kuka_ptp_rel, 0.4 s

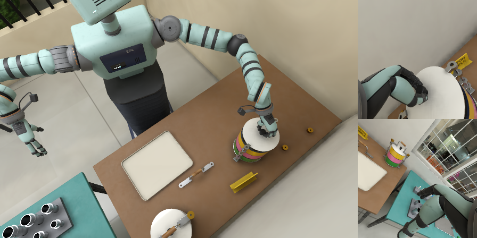R joints -32 92 66 129 117 -91 62, 367 -389 334, 0 0 -100, 100 0 0, 81, tips 13 -10 103, 18 89 104, 3 90 105. L joints 60 70 -34 82 82 -88 66, 622 426 230, 1 1 -100, -95 -32 -1, 17, tips 13 -22 104, 17 -52 105, 4 -52 106. Torso joints 221. Base. Camera 794 34 1020, -41 11 -90, 36 93 -6

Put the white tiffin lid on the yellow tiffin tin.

L: PTP_REL {A1 -0.60, A2 -0.20, A3 -0.06, A4 -0.03, A5 -0.65, A6 0.78, A7 -0.15}
L: GRIP(2.2)
L: SET_middle({middle_x -0.2, middle_y 1.3, middle_z -0.1})
